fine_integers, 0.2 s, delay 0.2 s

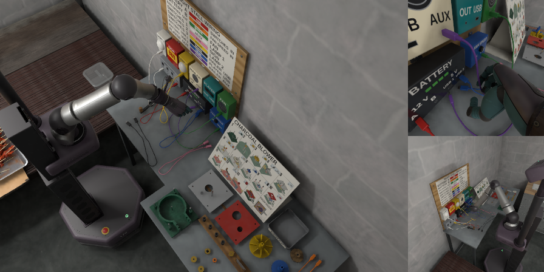R 618 -116 85, 50 10 -86, 25 -97 3, 16, tips 17 25 106, 17 67 108, 6 44 74, -10 40 66, -22 39 60. Base. Camera 27 -1000 1634, 32 39 -87, 79 -61 1
61850,-11629,8522,-29716,-3937,-8180,1575,1685,2476,10607,1728,6739,10752,617,4363,7432,-997,4017,6594,-2160,3890,5969,0,0,0

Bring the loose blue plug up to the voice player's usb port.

62873,-15655,5550,-30209,-3860,-7339,969,1737,2852,10575,1729,6526,10700,615,4362,7440,-1004,4023,6511,-2142,3893,5906,3,0,0
